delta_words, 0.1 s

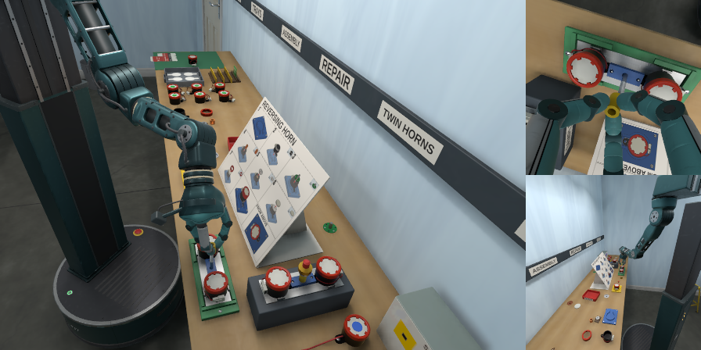R -70 573 483, 16 98 -11, -3 12 99, 10, tips 0 -13 152, 11 7 152, -12 7 152. Base. Camera 685, 5 60 79, 100 -8 0

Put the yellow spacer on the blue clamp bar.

R left 1 down 4 away 3 tipnear 1 close 10t499509495i488497494m513490492 B500500500
